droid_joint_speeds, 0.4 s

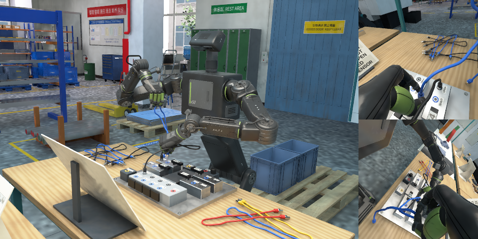R joints 66 40 -36 127 104 -94 -7, 314 -96 303, -1 0 -100, 0 100 0, 0, tips 17 38 107, 19 51 109, 7 45 62, -10 43 56, -22 42 51. L joints 57 53 -70 117 86 -49 19, 381 65 128, -34 -35 -87, -71 70 -1, 2, tips 15 -35 124, 16 -58 125, 7 -45 62, -10 -43 56, -22 -41 51. Torso joints 454. Base. Camera 1357 1113 612, -69 -69 -23, -71 70 3

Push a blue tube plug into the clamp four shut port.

[0.00, 0.00, 0.00, 0.00, 0.00, 0.00, 0.00, 1.00, 0.000, 0.000, 0.000, 0.000, 0.000, 0.000, 0.000, 0.000, 0.000, 0.000, 0.000, 0.000, 0.000, 0.000, 0.000, 0.00, 0.01, 0.00, 0.00, 0.01, 0.00, -0.01, 1.00, 0.000, 0.000, 0.000, 0.000, 0.000, 0.000, 0.000, 0.000, 0.000, 0.000, 0.000, 0.000, 0.000, 0.000, 0.000, 0.000, 0.000, 0.000, 0.000]
